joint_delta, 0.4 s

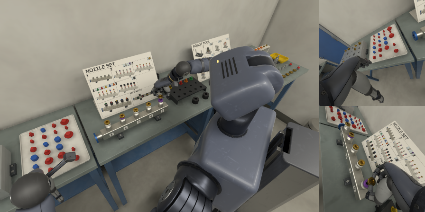R joints 87 76 -83 133 68 -65 42, 447 -241 129, 0 0 -100, 94 34 0, 12, tips 17 28 107, 18 65 108, 7 44 64, -10 42 57, -22 41 52. L joints 22 65 4 121 63 -93 26, 471 389 168, 0 0 -100, -100 0 0, 96, tips 15 12 123, 21 -106 124, 4 -106 125, -13 -107 122, -28 -104 102. Torso joints 646. Base. Camera 56 359 761, 39 -60 -70, -83 -56 1

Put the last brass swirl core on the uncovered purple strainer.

R487499494500483509505488t500502499i500496498m500500501r500499500l501500500 B500500500
